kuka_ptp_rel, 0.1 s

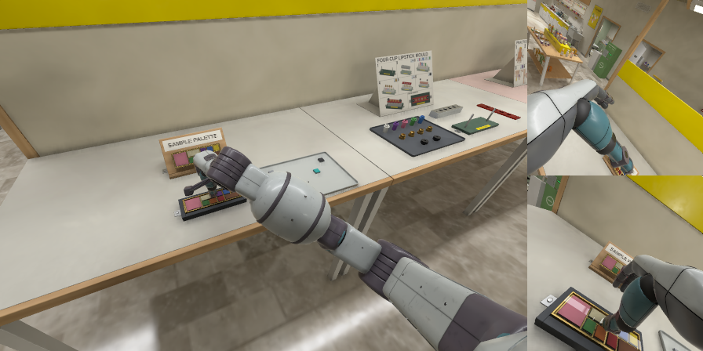R joints 60 27 -38 111 9 -74 40, 800 -80 63, 32 4 -95, 94 9 33, 68, tips 21 13 154, 30 102 155, 6 102 155. L joints 125 43 -56 135 48 -115 149, 621 100 580, 76 -48 -44, -53 -85 0, 119, tips 21 14 152, 30 -130 154, 6 -130 154. Torso joints 449. Head -23 40. Camera 210 -33 565, 70 -30 -65, -39 -92 0

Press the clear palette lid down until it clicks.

R: PTP_REL {A1 0.03, A2 -0.03, A3 -0.02, A4 -0.16, A5 0.02, A6 0.08, A7 -0.02}
R: GRIP(69.5)
L: PTP_REL {A1 -0.08, A2 0.02, A3 -0.07, A4 -0.10, A5 -0.09, A6 0.13, A7 -0.06}
